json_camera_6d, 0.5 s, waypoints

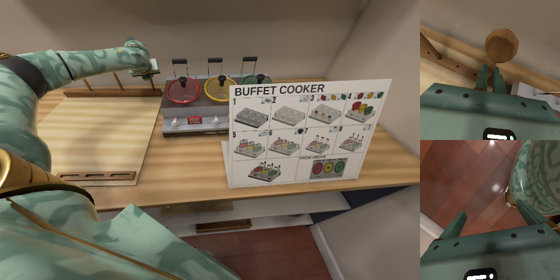R 276 767 533, -13 79 60, -87 -38 32, 110. L -283 -304 695, -21 -16 97, 96 -21 17, 12. Base. Head 30 50. Camera 1308, 0 -64 -77
{"right": {"position": [0.276, 0.767, 0.533], "rotation": [-0.476, 0.479, -0.738, -0.870, -0.379, 0.316], "gripper": 0.110}, "left": {"position": [-0.283, -0.304, 0.695], "rotation": [-0.177, -0.965, -0.193, 0.963, -0.210, 0.171], "gripper": 0.012}, "base": [0.000, 0.000, 0.000], "head": [0.525, 0.873]}

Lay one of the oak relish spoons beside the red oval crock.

{"right": {"position": [0.276, 0.767, 0.533], "rotation": [-0.476, 0.479, -0.738, -0.870, -0.379, 0.316], "gripper": 0.110}, "left": {"position": [-0.269, -0.320, 0.623], "rotation": [-0.176, -0.965, -0.193, 0.962, -0.210, 0.173], "gripper": 0.008}, "base": [0.000, 0.000, 0.000], "head": [0.524, 0.873]}
